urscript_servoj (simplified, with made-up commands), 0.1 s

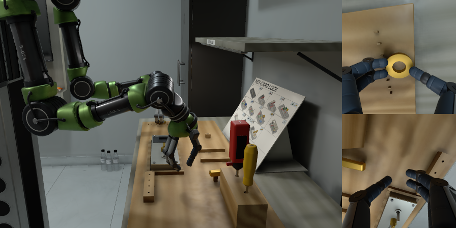R joints 12 1 109 23 -77 144, 516 -271 93, 0 0 -100, -91 -42 0, 28, tips 0 -23 145, 12 22 147, -12 22 146. L joints 13 -1 99 -36 -80 -115, 465 376 22, 0 -1 -100, 21 98 -1, 37, tips 0 27 128, 12 -27 131, -12 -27 131. Torso joints 719. Base. Camera 439 -1056 465, 5 96 -27, 100 -5 0
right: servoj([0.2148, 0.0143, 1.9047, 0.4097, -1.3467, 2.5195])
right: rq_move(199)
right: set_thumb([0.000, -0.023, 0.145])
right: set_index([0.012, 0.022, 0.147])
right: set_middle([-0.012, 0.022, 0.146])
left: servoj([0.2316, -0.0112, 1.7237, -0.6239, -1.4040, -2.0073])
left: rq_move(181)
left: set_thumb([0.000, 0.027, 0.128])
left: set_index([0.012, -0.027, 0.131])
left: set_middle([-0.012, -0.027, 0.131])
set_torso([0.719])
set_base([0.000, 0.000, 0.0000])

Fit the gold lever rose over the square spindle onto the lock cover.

right: rq_move(198)
right: set_thumb([0.000, -0.023, 0.146])
right: set_index([0.012, 0.023, 0.147])
right: set_middle([-0.012, 0.022, 0.147])
left: servoj([0.2318, -0.0107, 1.7384, -0.6221, -1.4162, -2.0165])
left: rq_move(211)
left: set_thumb([0.000, 0.015, 0.124])
left: set_index([0.012, -0.018, 0.128])
left: set_middle([-0.012, -0.018, 0.128])
set_base([0.000, 0.000, 0.0005])
